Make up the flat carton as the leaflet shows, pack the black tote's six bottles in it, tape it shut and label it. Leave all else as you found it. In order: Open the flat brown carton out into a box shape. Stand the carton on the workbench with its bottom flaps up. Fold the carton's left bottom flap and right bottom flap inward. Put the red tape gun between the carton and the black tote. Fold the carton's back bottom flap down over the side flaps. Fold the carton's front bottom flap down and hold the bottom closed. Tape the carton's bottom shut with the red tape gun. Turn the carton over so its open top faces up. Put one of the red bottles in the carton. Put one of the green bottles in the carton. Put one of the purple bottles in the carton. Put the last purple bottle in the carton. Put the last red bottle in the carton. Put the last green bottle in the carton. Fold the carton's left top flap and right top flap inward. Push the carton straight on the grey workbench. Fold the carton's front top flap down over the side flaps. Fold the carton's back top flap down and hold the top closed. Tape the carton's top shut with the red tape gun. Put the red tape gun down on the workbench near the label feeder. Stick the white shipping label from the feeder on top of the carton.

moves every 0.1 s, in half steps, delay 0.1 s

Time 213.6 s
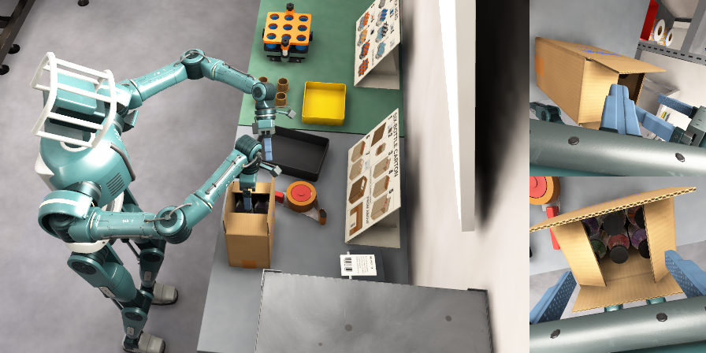C554 R480885515500600500491500400110e430848460 L496884545508566426494426433000e432858628

R464540498 L544508450500490492500e523494462
R464546498 L544512450500492492500
R473548500 L526526465
R485550501 L508540483500502502500
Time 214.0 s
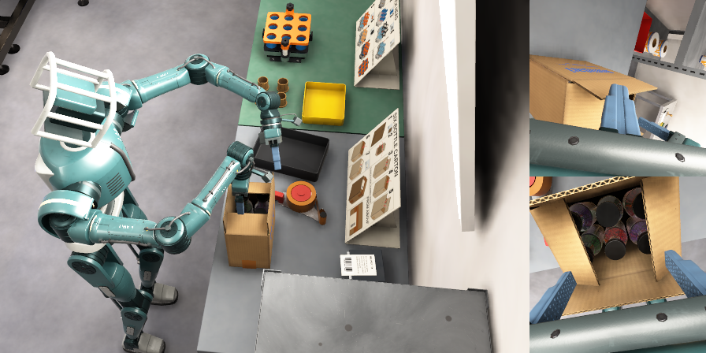C554 R473894515500600500491500400110e430853454 L505886534516565426494426433000e436858619

R493548503e501516496 L501538494499504504500
R497544503 L499530496499504504500
R499540504 L498518498
R499538504
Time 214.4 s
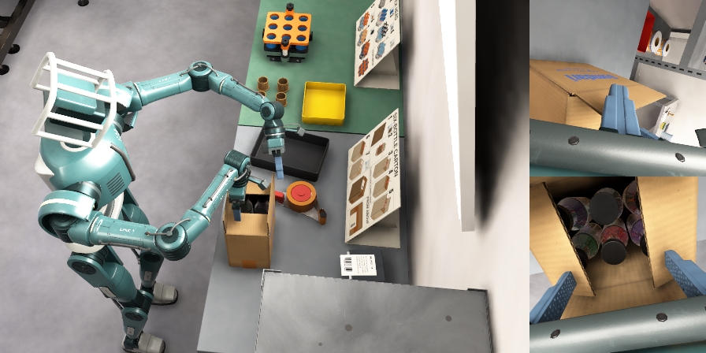C554 R471903515500600500491500400110e430857453 L505894533512566425494425434000e437862618

R499526504
hold
hold
R500510502 L489500502501504504500
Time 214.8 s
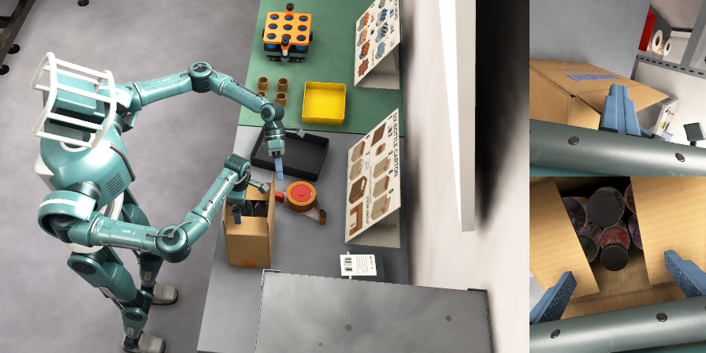C554 R471907516500600500491500400109e430858453 L505894533512566425494426434000e437862618

L477500501501508506500
R500512502 L475498501501508506500
L475500503501508506500e499490506
R500510500 L469504503500512510500e497496505
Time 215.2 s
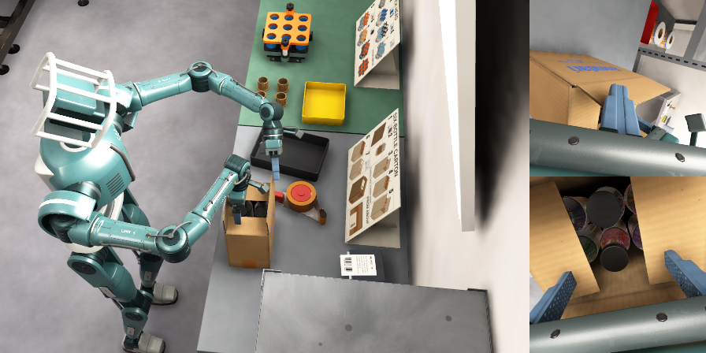C554 R471908516500600500491500400110e430859453 L500894533506566425494426433000e437862619

L458512505501514513500
L450526505502512511500
R502506500498502500500 L450538503502510509500
L458544503
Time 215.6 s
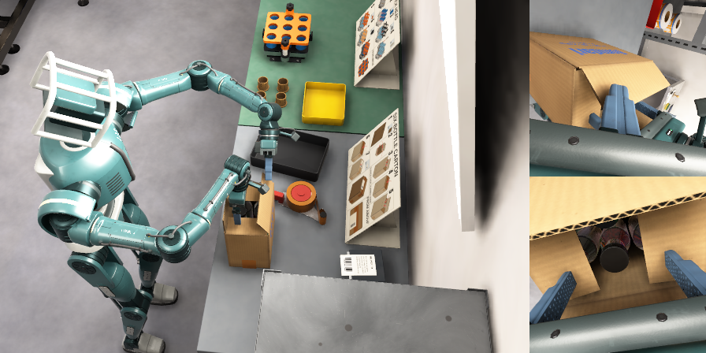C554 R471908516500600500492500400110e430858453 L493897534496567425493425434000e435864622

L469544501
L480538500
L486534497
L491522496
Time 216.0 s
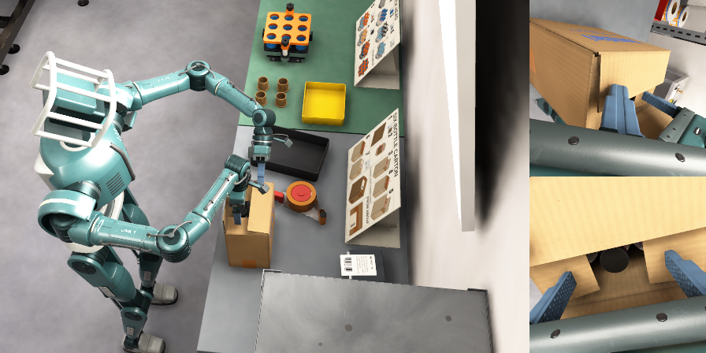C554 R471908516500600500491500400110e430858454 L488905534494567426493426434000e434867623

hold
L495510497
hold
R500500500
R500478500
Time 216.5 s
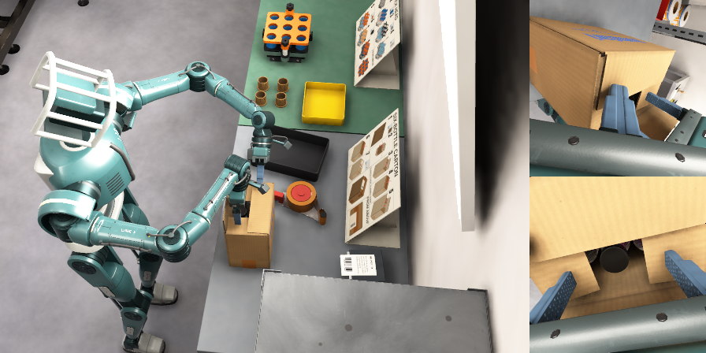C554 R471908516500600500491500400110e430858454 L488906534494567426493426434000e434867624

R500450502
R502424502
R502406502500498498460
R497418505501496486460
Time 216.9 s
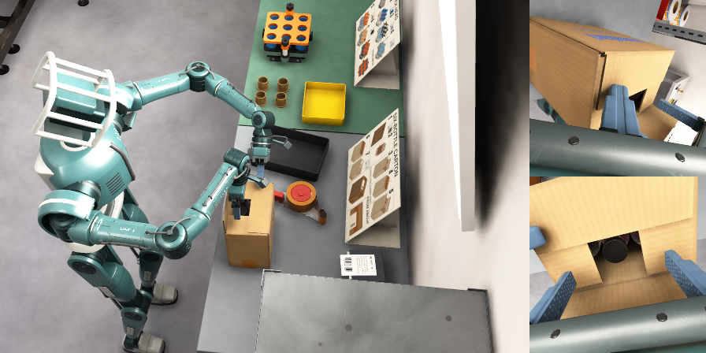C554 R471896516500600500491500400108e430851455 L488906534494567426493425434000e434867624

R492438510501496469460
R488464516501494451460
R485482521501492439460e484478460
R483490521501490433460 Le503500497
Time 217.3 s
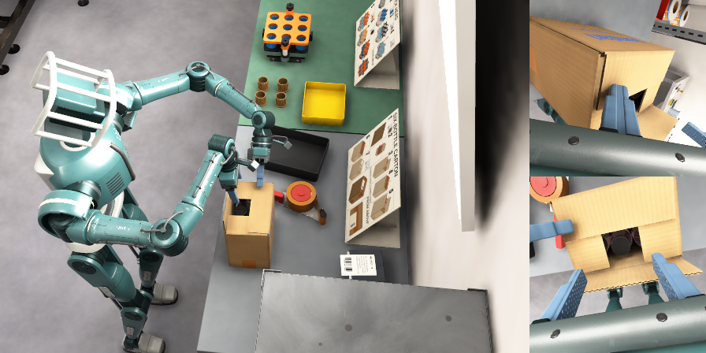C554 R469884519528596501495502400072e427845449 L488906534494567426493425434000e434868624

R481490520501490433460
R481492522503490431460
R478498524503490431460
R478502524501490431460
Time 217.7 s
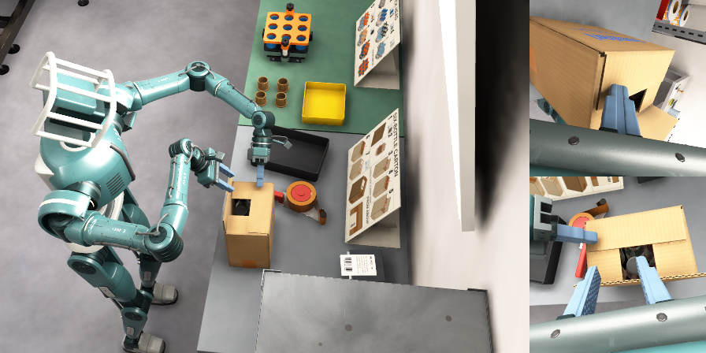C554 R465882524572569505504503400036e426844446 L488905534494567426493425434000e434867624

R476506525501492433500
R479508522502492443500e515514544
R486514517502492453500e512514540
R502526509500496471500e510520529
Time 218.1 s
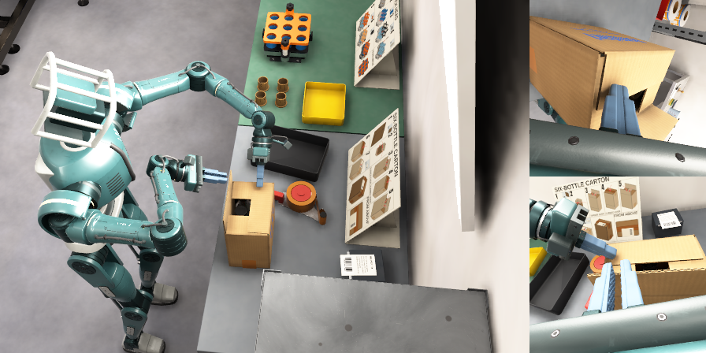C554 R460884529595530511511501401000e429847455 L488905534494567426493425434000e434867624

R518538502501498488500e506526512
R538534496501500496500e501518496
R548526494e499510487
R555524494e498508489
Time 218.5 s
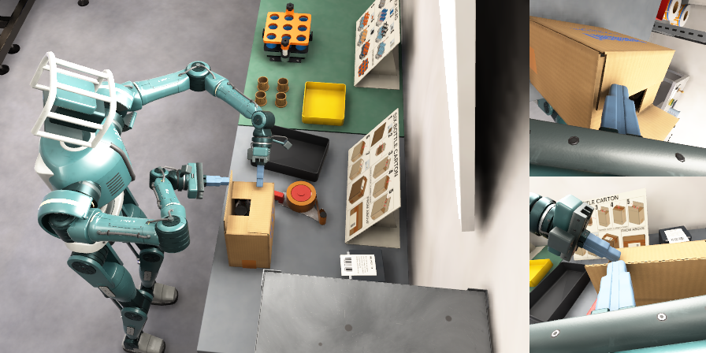C554 R465890529597520512513500401000e430851456 L488905534494567426493425434000e434867624

R557532492e499512487
R559538493e500516492
R555538494e501518496
R551534493e501518496
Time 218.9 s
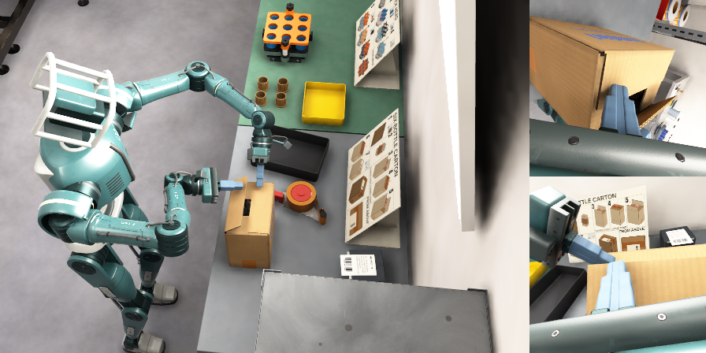C554 R476896528597520512513500401000e430853454 L487905534494567426493425434000e434867624

R540538495e502518502
R525534497
R513530499
R506520499
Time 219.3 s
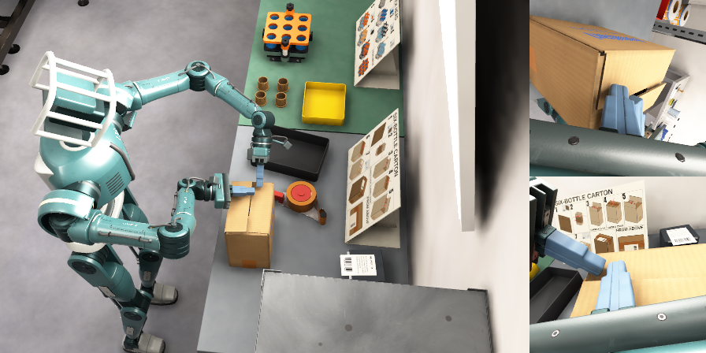C554 R483903528597520512512500401000e430857455 L487905534494567426493425434000e434867624

R502514498
hold
hold
Re499514496
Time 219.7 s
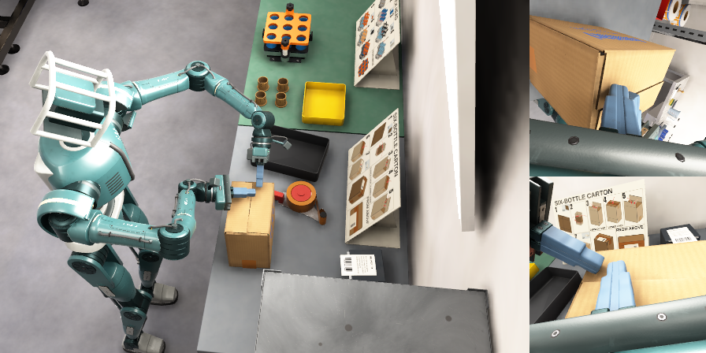C554 R483903528597519512512500401000e430858455 L487906534494567426493426434000e434867623

Re496534483
R502514500e492556474
Re489560475
Re488554479
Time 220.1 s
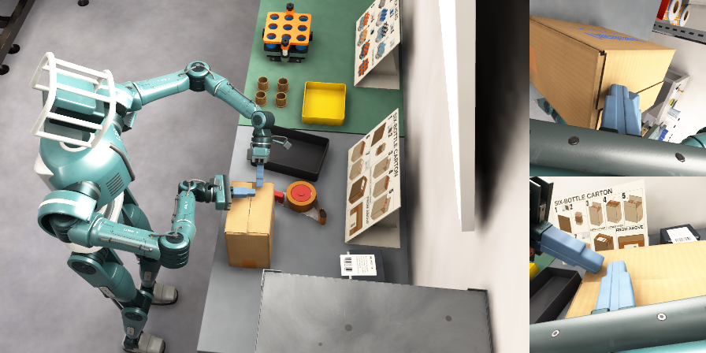C554 R483903528597519512512500401000e429867451 L487906534494567426493426434000e434867624

hold
hold
L498508500
L501494515
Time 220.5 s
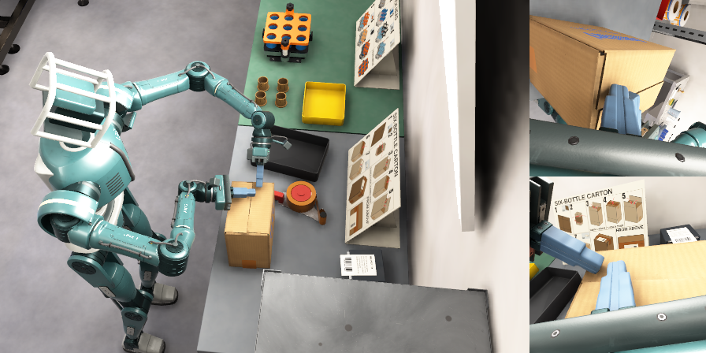C554 R483903527598519512512500401000e428870449 L487905534494567426493426434000e434867624

L502480535502504502540
L505474550503510497540
L504484554507520489540
L502506546511538478540e502484498
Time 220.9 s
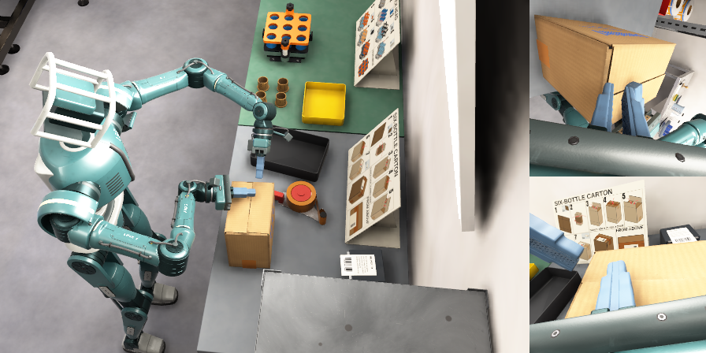C554 R483903527598518512512500401000e428871449 L487901543490569428485428432021e432865627

L503526540517552471500
L503532533519560469500
L504532530519560469500
L504532528520560467500
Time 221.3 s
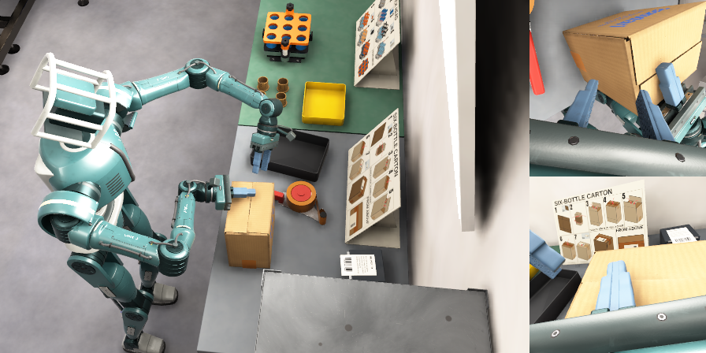C554 R483903527598519512512500401000e428871449 L487907551480581445443445440052e435863622

L504532528520558467500
L505532526518558467500
L506532526518560467500e504486493
L507532524520560467500e506488491
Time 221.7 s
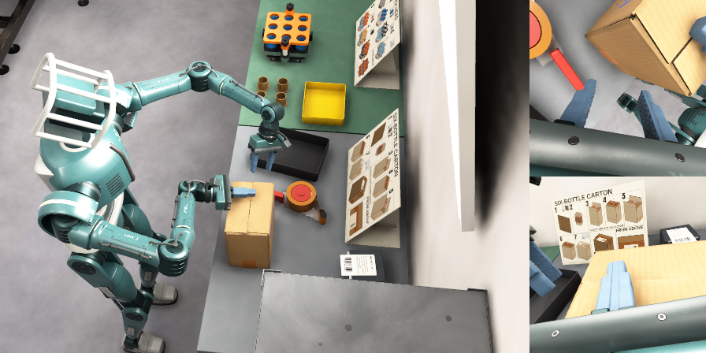C554 R483903527598519512512500401000e428871449 L488914557482592466410470467052e437862619

L506532520520560467500e500496498
L506532520520558467500e497498505
L506532520518558467500e498496508
L506532518517560469500
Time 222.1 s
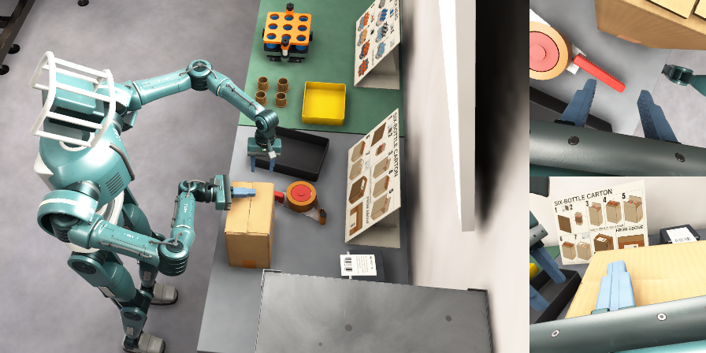C554 R483903527598518512512500401000e428871450 L489920561495599485400496508052e436861620

L507530516517560469500
L507530514520558467500
L506532512520558467500
L506530510518558467500
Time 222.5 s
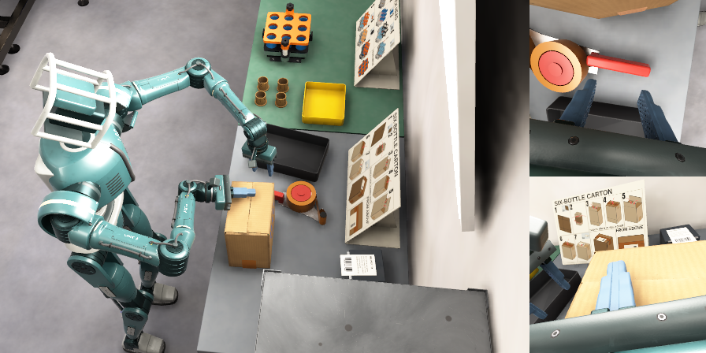C554 R483903527598519512512500401000e428871449 L490927564516599498416515552052e434862623

L504530509517558469500e487498522
L503530507517558469500
L503530505517558469500
L502532502518558467500
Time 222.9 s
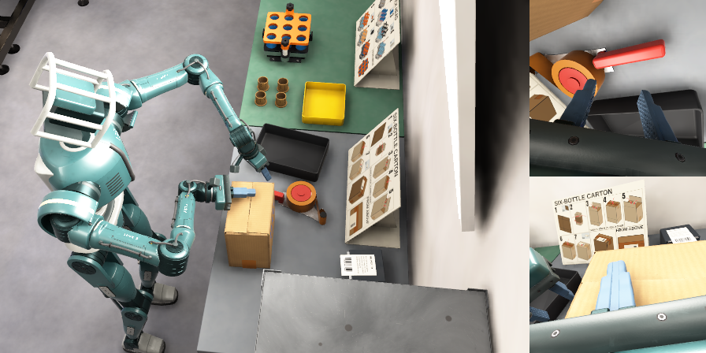C554 R483903527598519512512500401000e428871450 L490933566539592499452521585052e431863628

L502530500518558467500
L500530500517558469500
L498530498517558469500
L497530495517558469500
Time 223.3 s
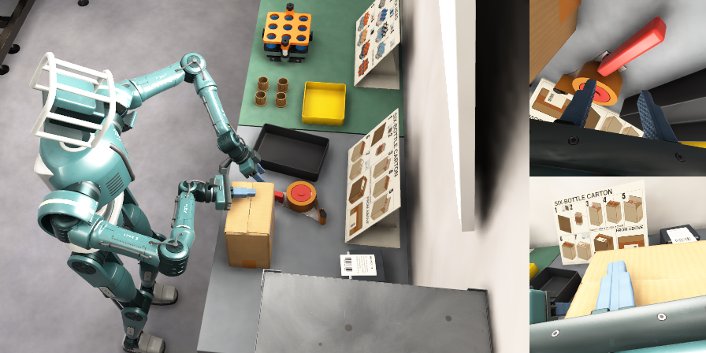C554 R483903527598519512512500401000e428871450 L490939565557581489498514599052e427866633

L497528495517556469500
L498522498513544476500
L498516498508530483500
L500510500504516491500
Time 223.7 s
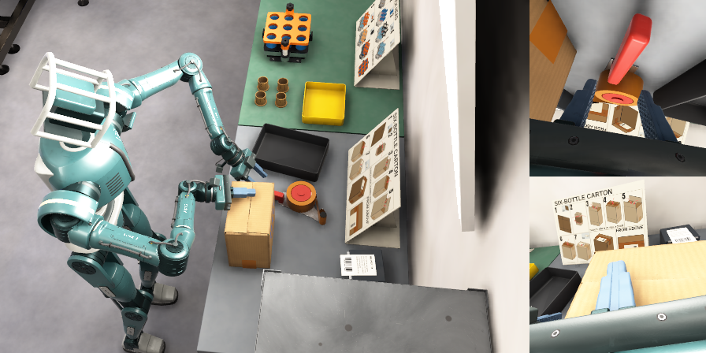C554 R483903527598519512512500401000e428871449 L489944565566571475535500594052e423869637

hold
L502502500
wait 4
L504502499
hold
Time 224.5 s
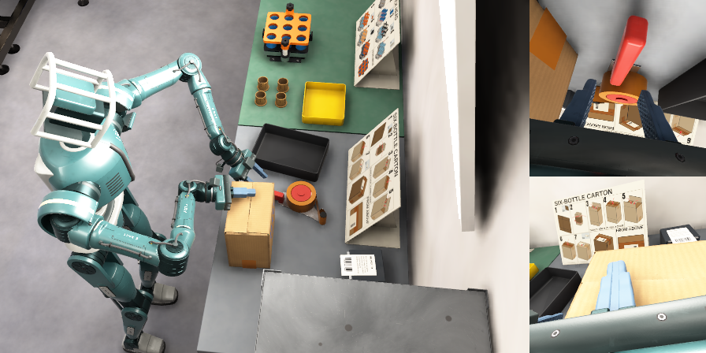C554 R483903527598518512512500401000e428871450 L489944565566571475535500594052e423870637

hold
hold
L517518498
L532536493
L539546490
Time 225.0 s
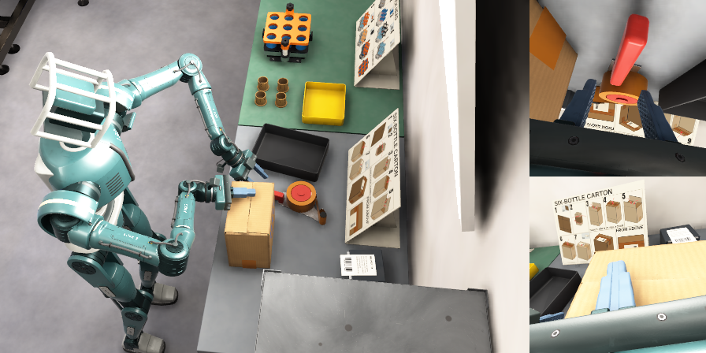C554 R483903527598518512512500401000e428871450 L492947564566571475535500594052e425872635

L540544488
L538542488500502500500
L536538487
L531534491
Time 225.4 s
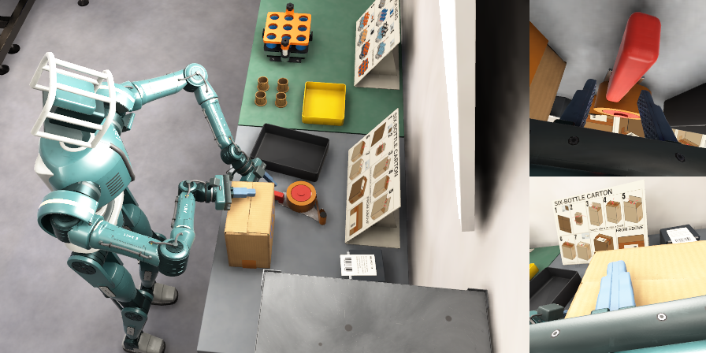C554 R483903527598519512512500401000e428871450 L500956562566571475536500593052e430877627

L525526491
L513516495
hold
hold
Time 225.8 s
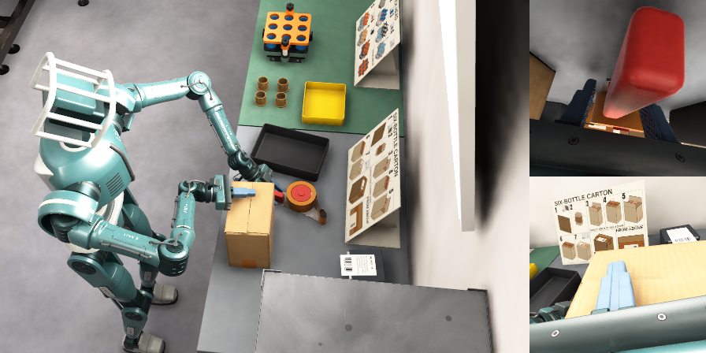C554 R483903527598518512512500401000e428871450 L504960560566571475536500593052e431879624

L502502500500500500460
L502502500500500500460
L502502500500500500460
L502502500500500500460
L502502500500500500466
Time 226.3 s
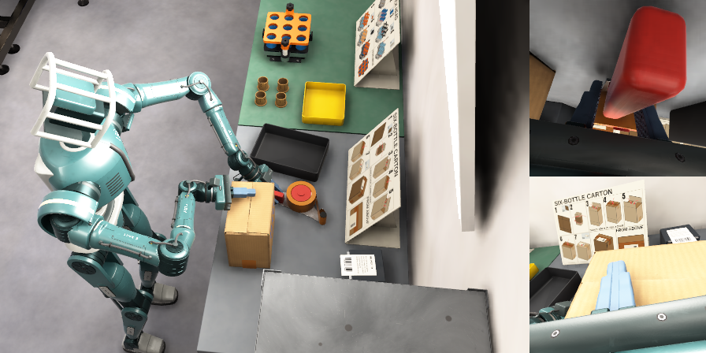C554 R483903527598518512512500401000e428871450 L504961560566571475536500593030e431879624

hold
hold
hold
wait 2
L502476500
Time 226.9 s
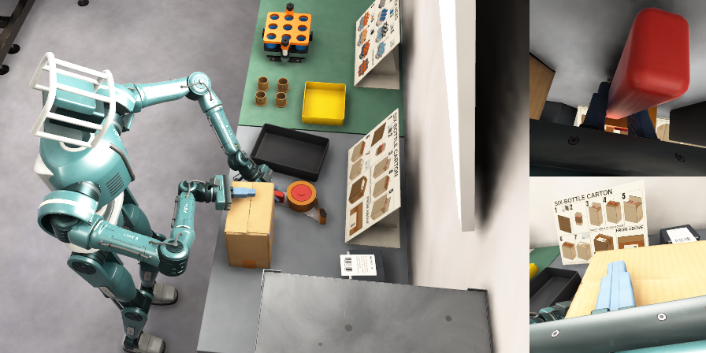C554 R483903527598518512512500401000e428871450 L504961560566571475536499593022e431879624

L502452500498498502500e504462511
L508428500494494499500e503452515
L510420500488488499500e496462520
L519408498477474501500e491468523
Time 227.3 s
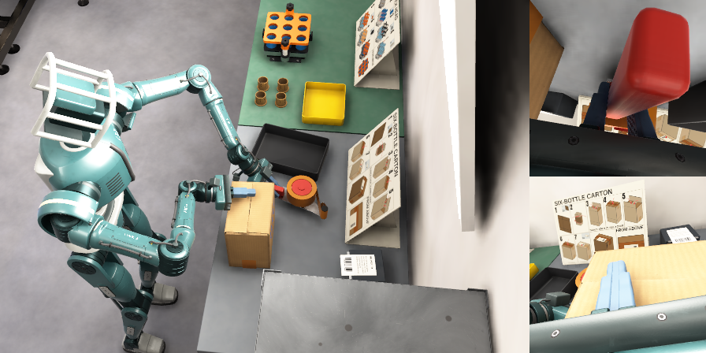C554 R483903527598519512512500401000e428870450 L504948560566571475531505595022e431870627

L525400497469464503500
L528392496462460504500
L525392497460460503500
L521394497460460503500
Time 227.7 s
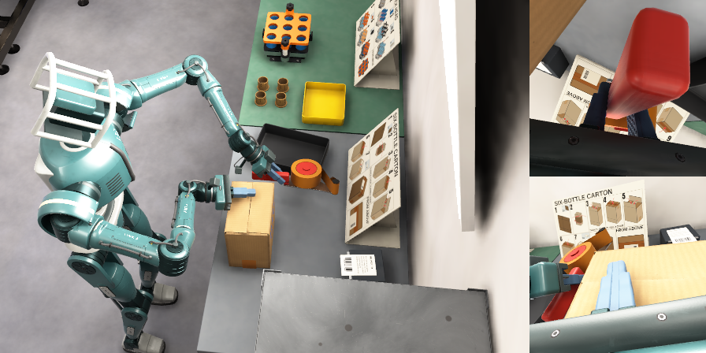C554 R483903527598519512512500401000e428871450 L509925559570568477501531595022e430864630

L521392497460460503500
L520390494460460503500
L518390494460460505500
L514392491458462505500e503470495
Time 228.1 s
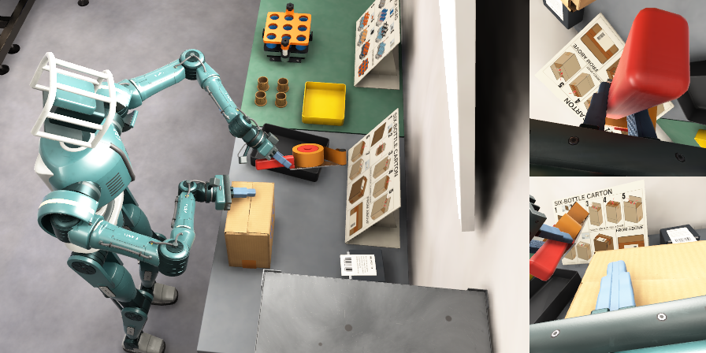C554 R483903527598519512512500401000e428871450 L513902558573565479471558577022e429859631

L512392490458462505500
L508394490457462507500
L507394487456462506500
L504394482453460508500
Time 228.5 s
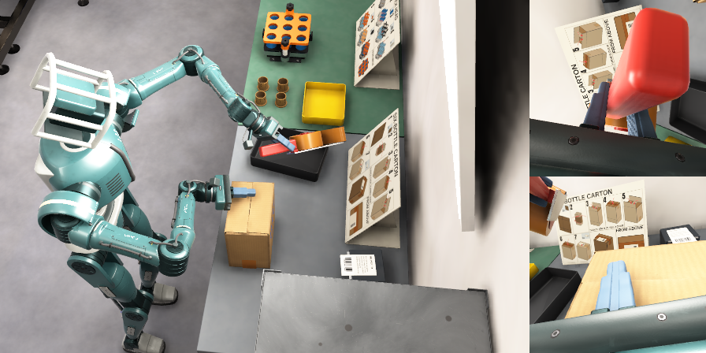C554 R483903527598519512512500401000e428871449 L514878556575563479448575541022e431853629

L499396477451458508500
L496400470451456509500e515466469
L491406465450458511500e517464463
L489414459448458511500e515466460
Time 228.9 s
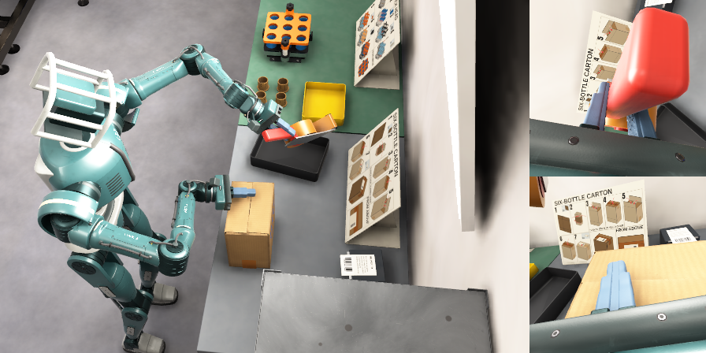C554 R483903527598519512512500401000e428870450 L512856549576562480435576491022e434846621

L484426453448458511500e516470454
L478436444448456513500e518474447
L473450437450456513500e517474442
L468466425449456515500e516478438
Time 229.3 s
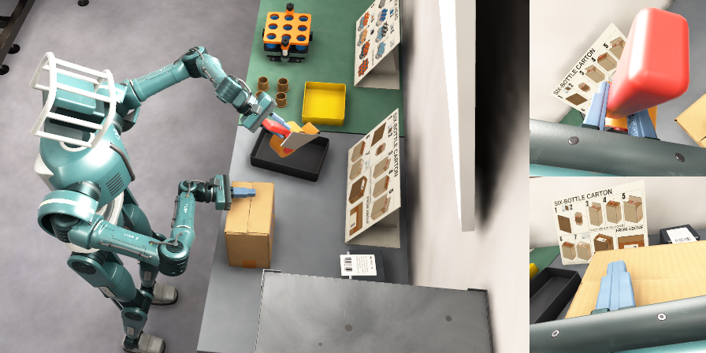C554 R483903527598519512512500401000e428870450 L507842537575563480439555443022e438840610

L463478418449458515500e515484434
L460496411451458516500e514492429
L459510409456460515500e512498427
L457524406460464514500e511504425
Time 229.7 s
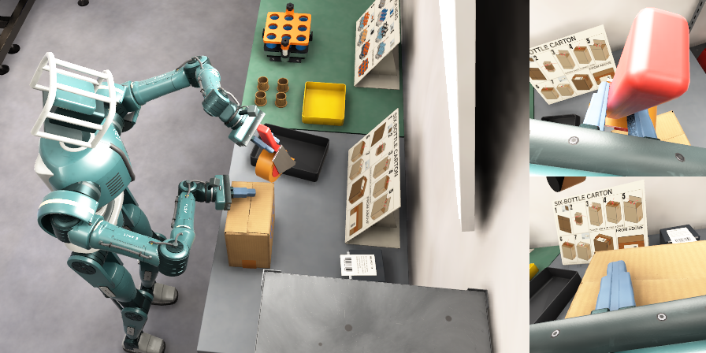C554 R483903527598518512512500401000e428871450 L498841518573565481458521412022e441837594

L459534409464468513500e508512426
L460542411468472513500e506518430
L462546416471474512500e502516427
L463548418473476512500
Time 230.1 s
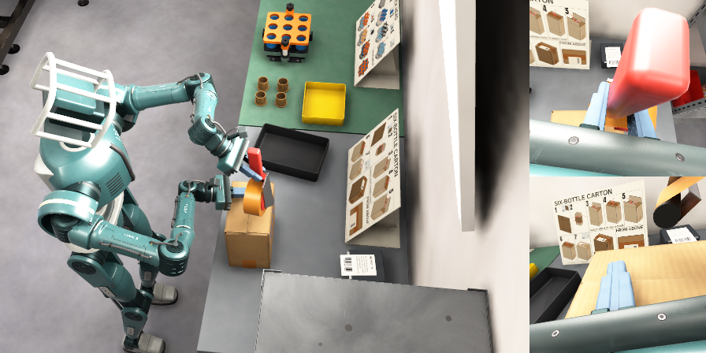C554 R483903527598519512512500401000e428871450 L489849498572567481478496403022e442841578

L464548422475478511500
L471540438482482508500
L479528456487488505500
L491514477491494504500
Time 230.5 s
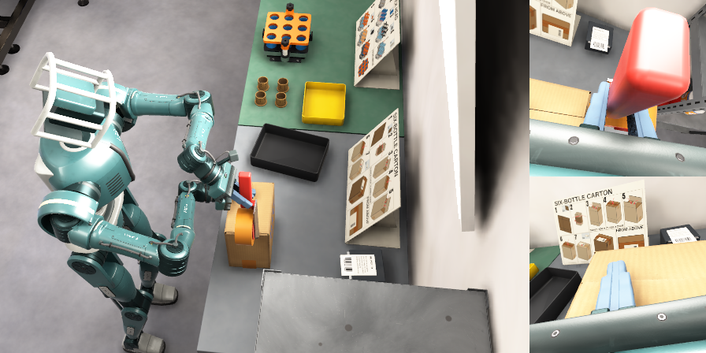C554 R483903527598518512512500401000e428871450 L482858484570569481492481402022e441845566

hold
hold
hold
hold
R502516500 L502514502
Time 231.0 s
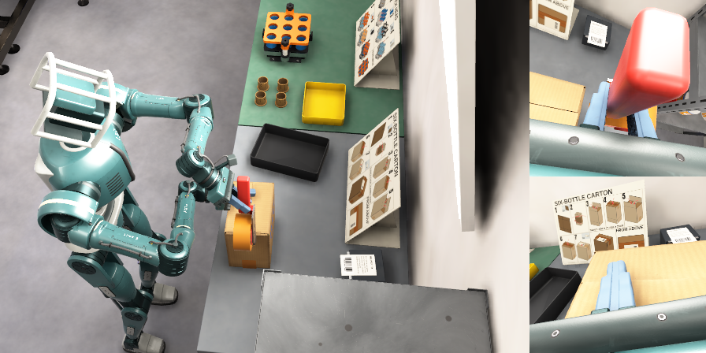C554 R483903527598518512512500401000e428871450 L482859483569569481493480402022e441846565

L502528502
R502518500 L502536502
L501536504
R502520500 L501536504500500502500e504514509
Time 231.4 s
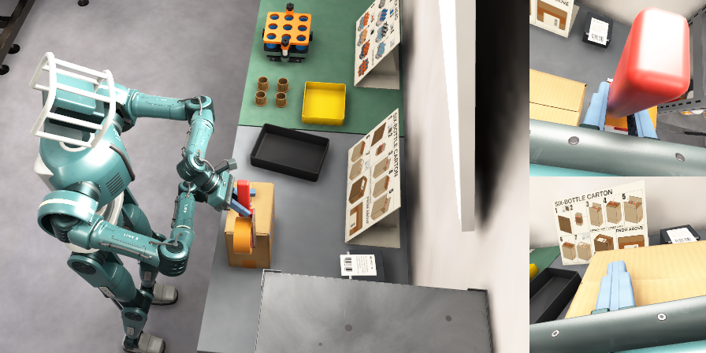C554 R483903527598518512512500401000e428871450 L481866484570569481493480402022e442850567

L501534504
R502522500 L502534502
L501532504
L503520515500502502500
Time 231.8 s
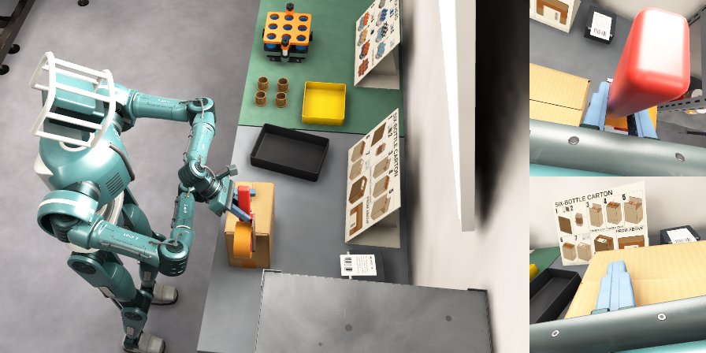C554 R483903527598518512512500401000e428871450 L481873485569569481493480402022e443854568

L506508528
L504504536
L504504536
L506504528
